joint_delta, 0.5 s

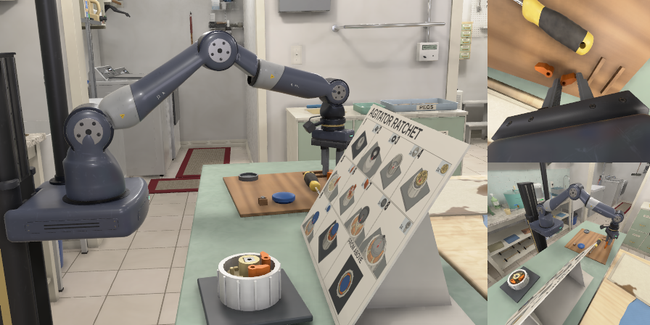R joints -10 66 39 0 75 144, 688 117 917, 0 0 -100, -72 69 0, 31. Torso joints 528. Base. Camera 377 -1206 1269, 5 97 -23, 100 -6 -3

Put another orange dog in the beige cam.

R507445481500574489489
